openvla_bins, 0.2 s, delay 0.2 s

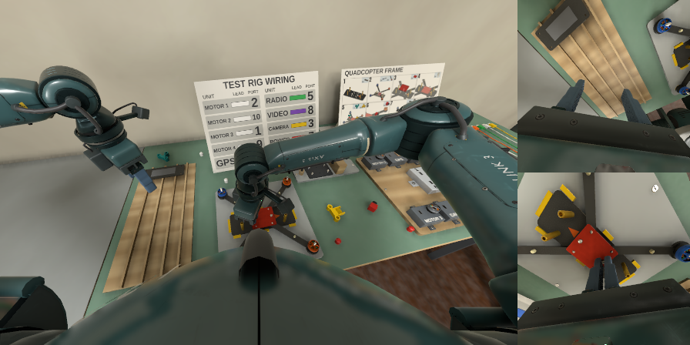R -15 123 479, 0 67 74, -34 70 -63, 5. L -286 17 419, 0 66 75, 81 44 -39, 68. Base. Head 0 48. Camera 471, 0 -67 -74

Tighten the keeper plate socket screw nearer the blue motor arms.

128 128 128 128 187 193 0 128 128 128 128 128 128 157 128 128 128 128 128
